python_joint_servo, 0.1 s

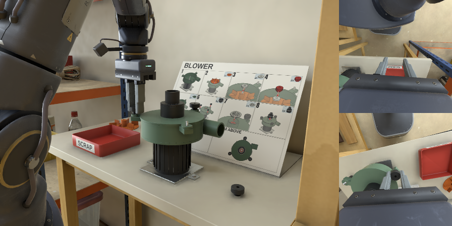R joints -25 30 9 96 -23 68 49, 421 -32 162, 0 0 -100, 7 100 0, 25. L joints -19 -8 9 129 -18 70 35, 255 163 180, 0 0 -100, 0 100 0, 42. Torso joints 452. Base. Camera -8 -564 304, 70 68 -23, 69 -72 0
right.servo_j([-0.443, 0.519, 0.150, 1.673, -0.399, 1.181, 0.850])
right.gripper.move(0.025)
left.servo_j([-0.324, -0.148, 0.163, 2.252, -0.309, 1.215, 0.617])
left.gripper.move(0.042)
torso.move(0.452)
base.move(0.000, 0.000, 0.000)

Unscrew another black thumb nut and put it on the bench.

right.servo_j([-0.371, 0.523, 0.248, 1.677, -0.444, 1.197, 0.398])
right.gripper.move(0.000)
